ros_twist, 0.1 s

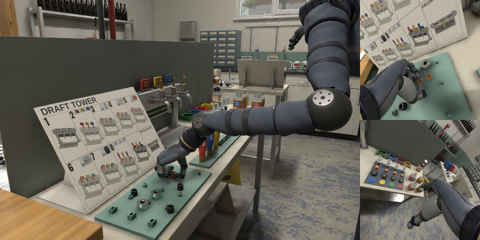R 419 -379 1226, 0 0 -100, 100 0 0, 96, tips 15 -12 123, 21 106 124, 4 106 125, -13 107 122, -28 104 102. L 334 568 827, 4 -5 -100, -76 -65 0, 6, tips 17 -31 107, 18 -60 108, 6 -43 74, -10 -40 66, -21 -39 60. Base. Camera -282 1059 1233, 73 -63 -26, -65 -76 0

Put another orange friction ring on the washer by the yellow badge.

right_twist: {linear: {x: 0.000, y: 0.000, z: 0.000}, angular: {x: 0.00, y: 0.00, z: 0.00}}
right_gripper: {position: 0.096}
right_thumb: {thumb_x: 0.000, thumb_y: 0.000, thumb_z: 0.000}
right_index: {index_x: 0.000, index_y: 0.000, index_z: 0.000}
right_middle: {middle_x: 0.000, middle_y: 0.000, middle_z: 0.000}
right_ring: {ring_x: 0.000, ring_y: 0.000, ring_z: 0.000}
right_little: {little_x: 0.000, little_y: 0.000, little_z: 0.000}
left_twist: {linear: {x: 0.000, y: 0.000, z: 0.000}, angular: {x: 0.00, y: 0.00, z: 0.00}}
left_gripper: {position: 0.002}
left_thumb: {thumb_x: 0.000, thumb_y: 0.000, thumb_z: 0.000}
left_index: {index_x: 0.000, index_y: 0.000, index_z: 0.000}
left_middle: {middle_x: 0.000, middle_y: 0.000, middle_z: 0.000}
left_ring: {ring_x: 0.000, ring_y: 0.000, ring_z: 0.000}
left_little: {little_x: 0.000, little_y: 0.000, little_z: 0.000}
cmd_vel: {linear: {x: 0.000, y: 0.000}, angular: {z: 0.00}}
